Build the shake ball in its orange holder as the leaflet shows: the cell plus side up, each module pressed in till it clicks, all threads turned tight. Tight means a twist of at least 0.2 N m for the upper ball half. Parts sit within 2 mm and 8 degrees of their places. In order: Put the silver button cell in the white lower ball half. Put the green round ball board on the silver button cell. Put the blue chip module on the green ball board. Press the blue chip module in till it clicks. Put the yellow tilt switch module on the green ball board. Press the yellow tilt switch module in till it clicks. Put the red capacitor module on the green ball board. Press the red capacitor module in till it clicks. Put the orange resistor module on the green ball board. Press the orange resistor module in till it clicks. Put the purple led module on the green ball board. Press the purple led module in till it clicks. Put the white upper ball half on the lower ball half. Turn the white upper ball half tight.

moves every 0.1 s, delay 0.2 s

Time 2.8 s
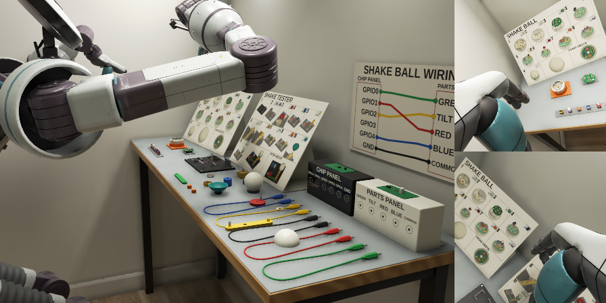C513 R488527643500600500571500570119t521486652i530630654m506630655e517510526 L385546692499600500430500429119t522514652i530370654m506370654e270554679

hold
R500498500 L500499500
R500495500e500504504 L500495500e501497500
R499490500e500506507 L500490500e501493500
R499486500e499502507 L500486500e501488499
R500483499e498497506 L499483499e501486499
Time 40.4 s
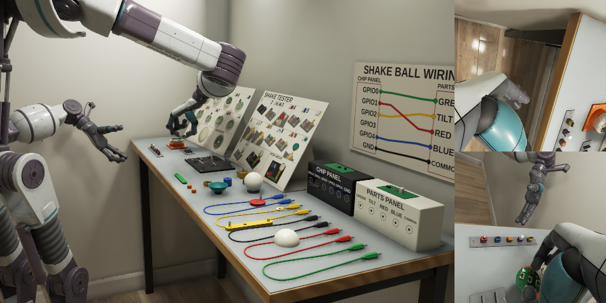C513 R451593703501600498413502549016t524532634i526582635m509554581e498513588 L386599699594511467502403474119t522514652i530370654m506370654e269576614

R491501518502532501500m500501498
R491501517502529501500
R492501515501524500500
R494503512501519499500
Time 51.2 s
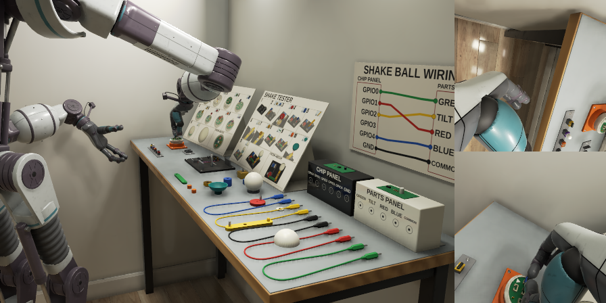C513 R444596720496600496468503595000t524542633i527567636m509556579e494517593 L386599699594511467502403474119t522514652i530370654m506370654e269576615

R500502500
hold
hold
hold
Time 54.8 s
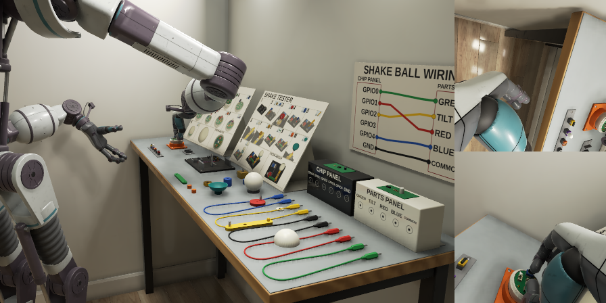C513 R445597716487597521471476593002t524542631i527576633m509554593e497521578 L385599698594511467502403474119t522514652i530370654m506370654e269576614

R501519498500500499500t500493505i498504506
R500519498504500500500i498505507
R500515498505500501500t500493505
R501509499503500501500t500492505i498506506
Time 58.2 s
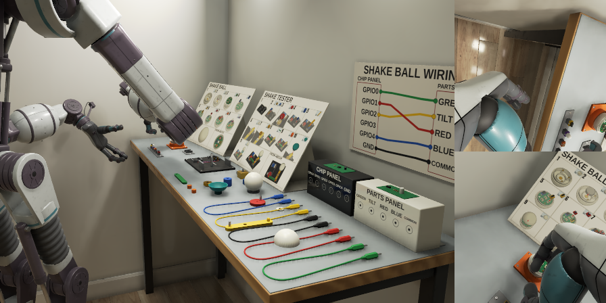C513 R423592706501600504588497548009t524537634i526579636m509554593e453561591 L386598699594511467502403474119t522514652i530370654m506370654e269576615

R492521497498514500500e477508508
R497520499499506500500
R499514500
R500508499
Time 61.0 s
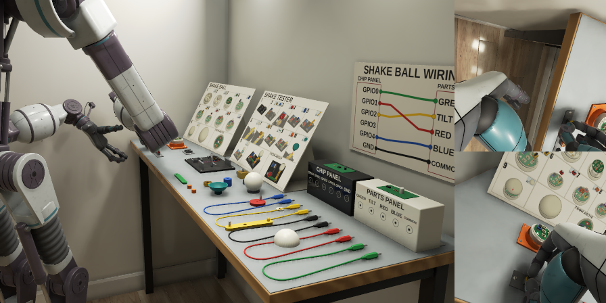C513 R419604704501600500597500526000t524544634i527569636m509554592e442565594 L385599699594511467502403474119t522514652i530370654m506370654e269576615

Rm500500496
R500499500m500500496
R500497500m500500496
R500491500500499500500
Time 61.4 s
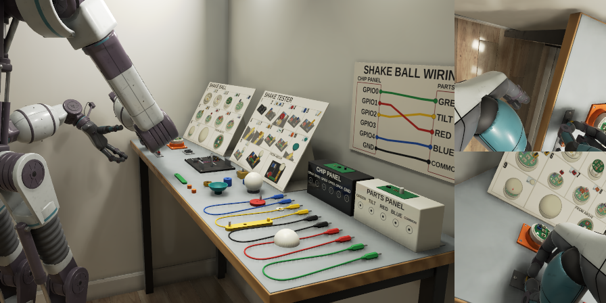C513 R419604704501600500597500526000t524544634i527568636m509554587e442565594 L385598699594511467502403474119t522514652i530370654m506370654e269576615

R502484501500497500500m500500496
R507479502500489499500
R512477503500480499500m500500496e534485493
R518480505501471500500e547479485
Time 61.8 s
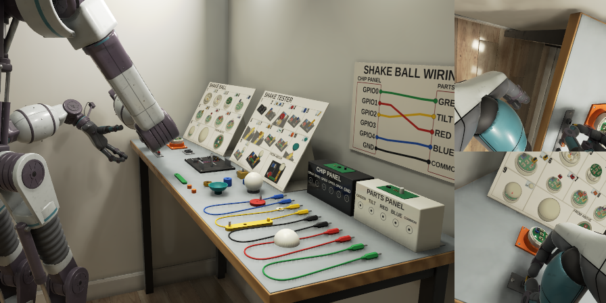C513 R420599704501600500595499530000t525544634i527568636m509554582e446563594 L385598699594511467502403474119t522514652i530370654m506370654e269576615

R523484506501464500500t500505498m500501498e553475478
R525491505501461500500e554473472
R525496506502460500500e552470471
R524498507503460501500e549467472
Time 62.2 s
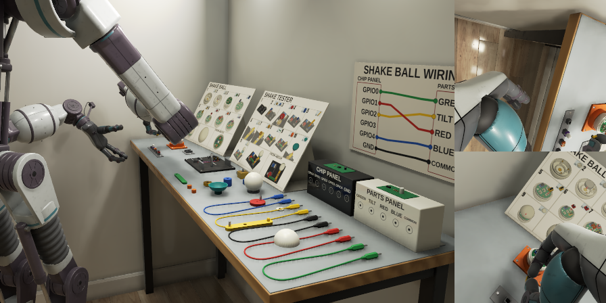C513 R428591706503600501572497570000t524544634i527568636m509555579e467553586 L386599699594511467502403474119t522514652i530370654m506370654e269576615

R524498507502461502500e545464476
R524499506502463502500e539463482
R522500506502465503500
R520501505502470503500
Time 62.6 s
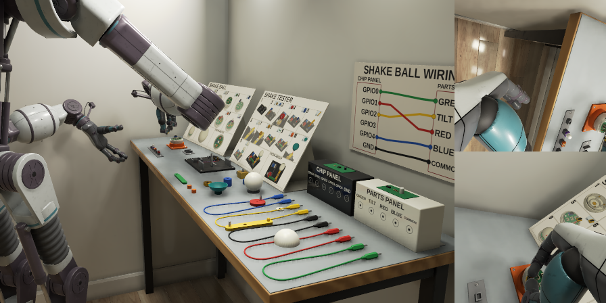C513 R438590709503600503520496598000t524544634i527568636m509555579e486538578 L385598699594511467502403474119t522514652i530370654m506370654e269576615

R517502505502476503500
R511507504502485502500
R506511502501492502500
R503509501500496501500
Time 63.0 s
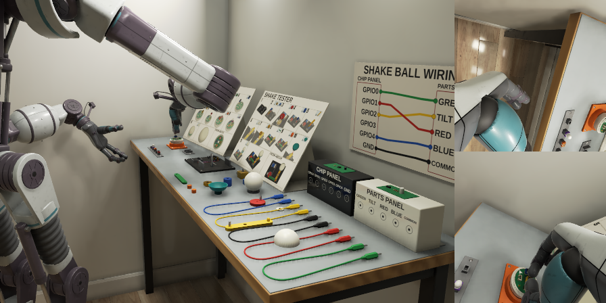C513 R446591712499600506480494598000t524544634i527568636m509555579e493529577 L386599699594511467502403474119t522514652i530370654m506370654e269576615

R501503501
R500502500
hold
hold
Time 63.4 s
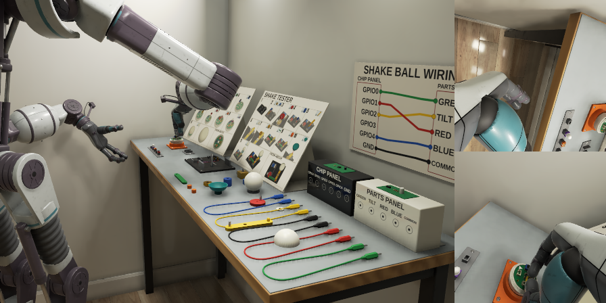C513 R447594712498600506475493596000t524544634i527568636m509555579e493529577 L386598699594511467502403474119t522514652i530370654m506370654e269576615

R500500500
hold
hold
R500501500499500501500
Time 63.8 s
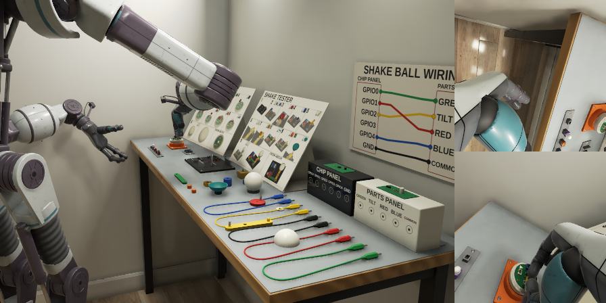C513 R447595712498600506475493597000t524544634i527568636m509555579e493529577 L386598699594511467502403474119t522514652i530370654m506370654e269576615

R500502500498499502500
R500503500
hold
R499502500
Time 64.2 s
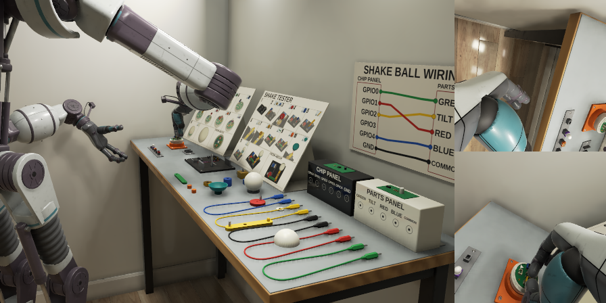C513 R447595712496600505474495596000t524544634i527568636m509555579e493528577 L385599699594511467502403474119t522514652i530370654m506370654e269576615

hold
R500502500
hold
hold
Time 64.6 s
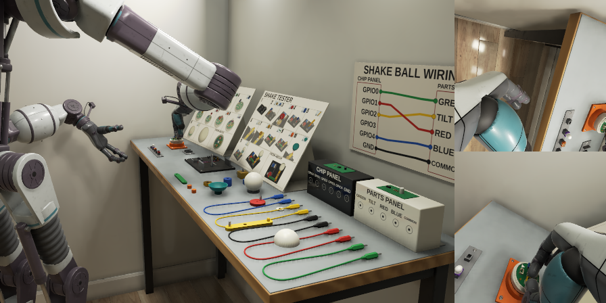C513 R447596712496600504474495596000t524544634i527568636m509555579e493529577 L385598699594511467502403474119t522514652i530370654m506370654e269576615

hold
Rt501503498i501496497
Rt500501499i500499499
R500499500t500499500i500501500
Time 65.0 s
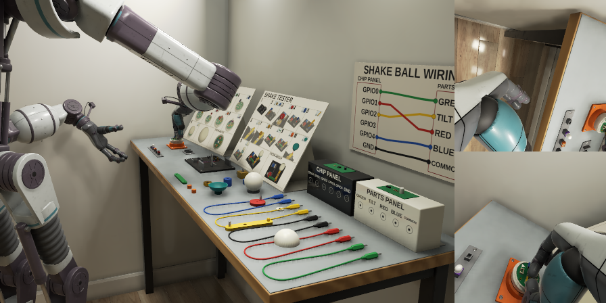C513 R447596712496600504474495596000t524544634i527568636m509555579e493529577 L385599699594511467502403474119t522514652i530370654m506370654e269576615

hold
R500497500t500499500i500501500
R500494500t500497500i499505500m500499505
R499492501502500500500t500494500i499508500m500500507
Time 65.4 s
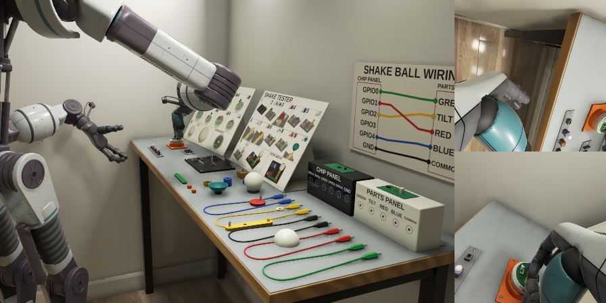C513 R447596712496600504474495596000t524543634i527569636m509555579e493529577 L386599699594511467502403474119t522514652i530370654m506370654e269576615

R499494503503499501500i499507499m500500507
R498497504505497501500t500498499m500500508
R498498506508497501500t500501500m499500507
R497501506508497501500
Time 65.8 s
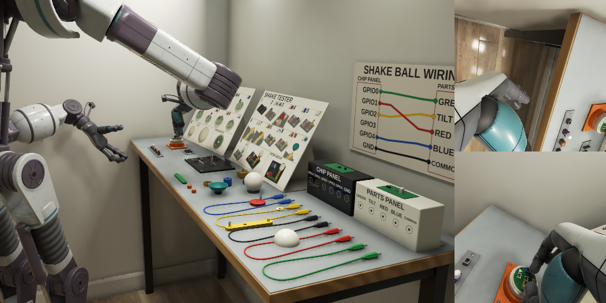C513 R446593714495599511471488595007t524538633i526577635m509554589e493528577 L385599699594511467502403474119t522514652i530370654m506370654e269576615

R498503505506498500500m500500502
R499505502503499500500
R499507500i500499500
R500508499
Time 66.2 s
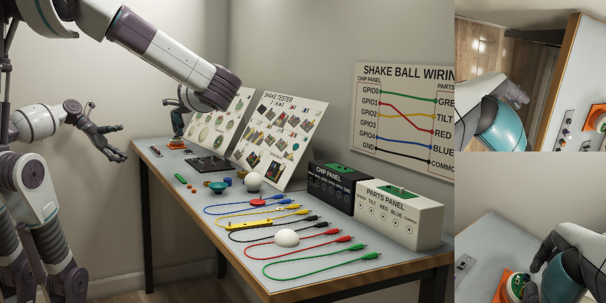C513 R445594715494598517469482593006t524540633i526578635m509554592e493530575 L385599699594511467502403474119t522514652i530370654m506370654e269576615

R500510499
R501512499t501498501
R501513499t501496503
R500512500t501495504
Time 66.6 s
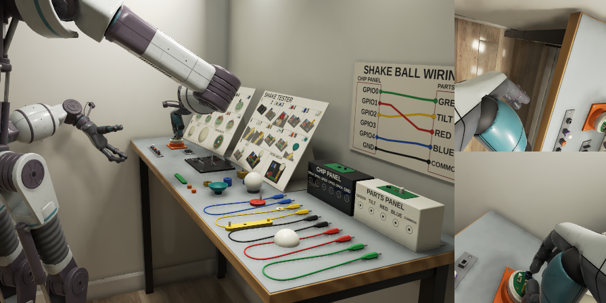C513 R445595715494598518469481593002t524543630i526577635m509554593e492530575 L385598698594511467502403474119t522514652i530370654m506370654e269576614

Rt501493505
Rt501492506
R500510500t501491507
R499505500t501491508
R499500502t501490508
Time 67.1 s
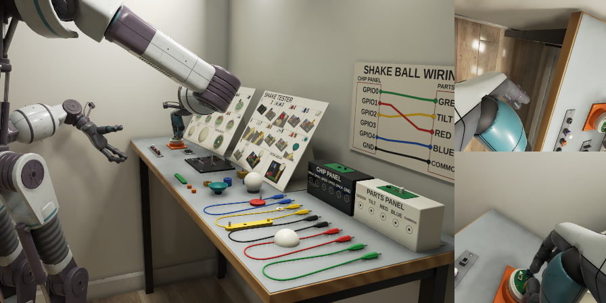C513 R445596715494598517469481593002t524543629i526577635m509554593e492530575 L385599698594511467502403474119t522514652i530370654m506370654e269576614

R499496503t501490508
R499493502
R500490501
R500489500t500498501
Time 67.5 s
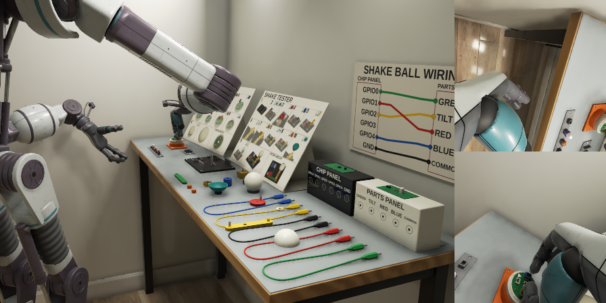C513 R445593715494598517469482593009t525536636i526577635m509554593e493530575 L385599699594511467502403474119t522514652i530370654m506370654e269576615

R500493500t499505497
Rt499506495
Rt499506496
Rt500503498
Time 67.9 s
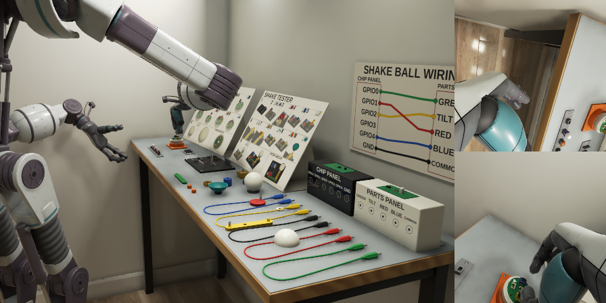C513 R445590716494598518469481593010t524535636i526577635m509554593e493529575 L385598699594511467502403474119t522514652i530370654m506370654e269576615

hold
hold
R498500494500493500500t500497500i500503500
R496500488499486499500
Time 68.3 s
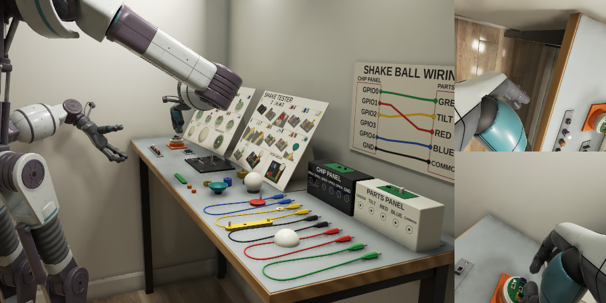C513 R445590716494598518469481593005t524540633i526577635m509554593e493529575 L386598699594511467502403474119t522514652i530370654m506370654e269576615

R494499482498479499500
R491500476496473499500
R489500472496467498500
R487500469496463497500
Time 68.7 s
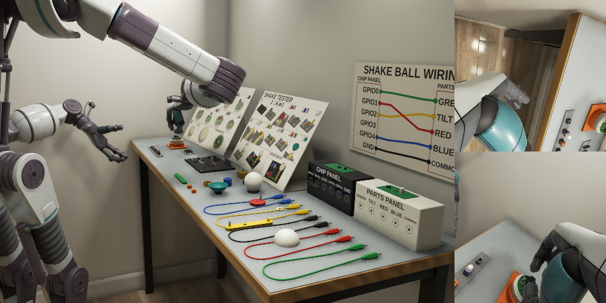C513 R442590708492599513443485581010t524537633i526580635m509554593e497522575 L386598699594511467502403474119t522514652i530370654m506370654e269576615

R487500467496462497500
R487500467497462497500
R486500467497462496500e496497517
R485501468497463495500e496496519
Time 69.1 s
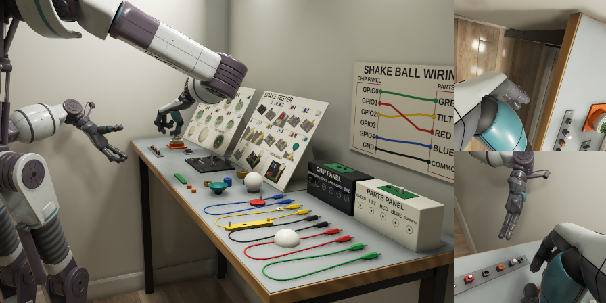C513 R436590691493600504406492532010t524537633i526580635m509554593e497521578 L386598699594511467502403474119t522514652i530370654m506370654e269576615

R487504470498465496500e495498518
R488511472498468496500
R491517479498476497500
R494522486499484498500
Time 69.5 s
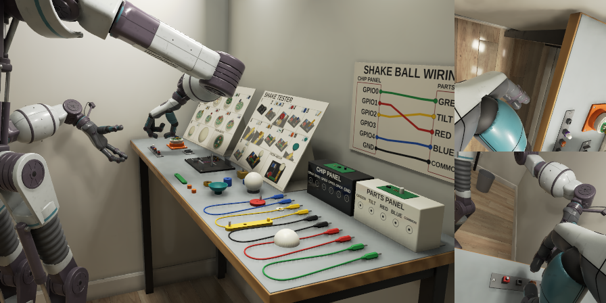C513 R431592680498600501401498488010t524537633i526580635m509554593e495520584 L385599699594511467502403474119t522514652i530370654m506370654e269576615

R497521493499492499500
R499517498
R500511500
R500506500
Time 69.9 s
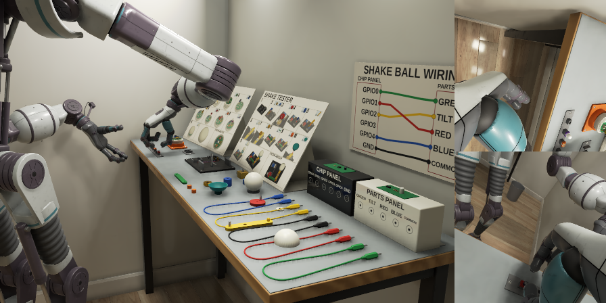C513 R429601676499600500404500473010t524537633i526580635m509554593e493524587 L386598699594511467502403474119t522514652i530370654m506370654e269576615

R500502500
hold
R500501500
hold
hold
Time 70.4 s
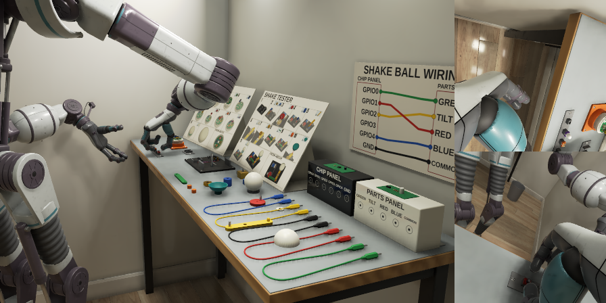C513 R429602676500600500404500473010t524537633i526580635m509554593e492525587 L385598699594511467502403474119t522514652i530370654m506370654e269576615

hold
R500502499t500505500i500497500
R501504499t500507500i500495500
R501504499500501499500i500495500
R501503500i500495500
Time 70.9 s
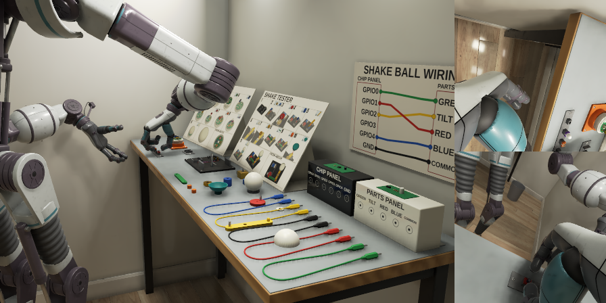C513 R429603676500600500404500473007t524539634i526578635m509554593e492525587 L385598699594511467502403474119t522514652i530370654m506370654e269576615

Ri501495500
Rt500502500i501495500
Rt500503500i501495500
Rt500504500i500495500
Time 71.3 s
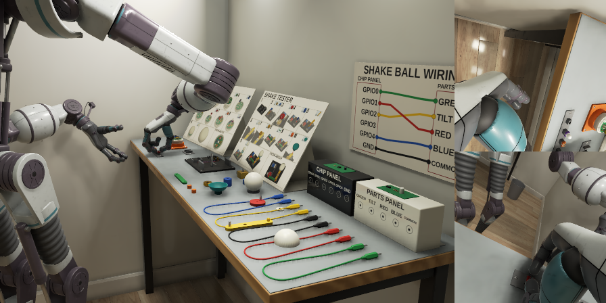C513 R430604676501600500403501474000t524544633i527572635m509554593e492525587 L385598699594511467502403474119t522514652i530370654m506370654e269576615

Rt500500499i500499499
Rt500502498i500498498m500500499
Rt501504497i501496497m500499496
hold
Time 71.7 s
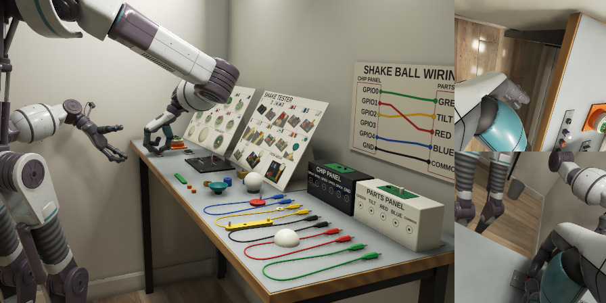C513 R430604676501600500403501474000t524544634i527569636m509554593e492525587 L385598699594511467502403474119t522514652i530370654m506370654e269576615

Rm500500496
R499499500m500500496
R499497500m500500496
R500491500m500500496
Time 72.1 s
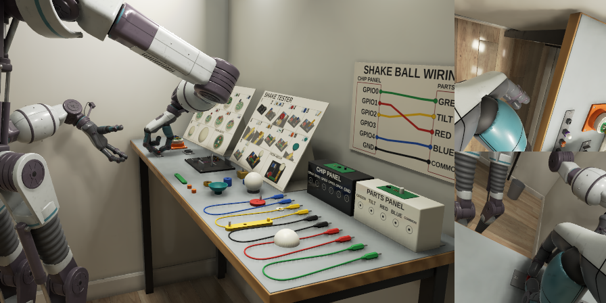C513 R430604676501600500403501474000t524545633i527569636m509554587e492525587 L386598699594511467502403474119t522514652i530370654m506370654e269576615

R501485501500502500500
R502481505500511500500m500500496
R504480508500520500500
R506482511500528501500e512489482
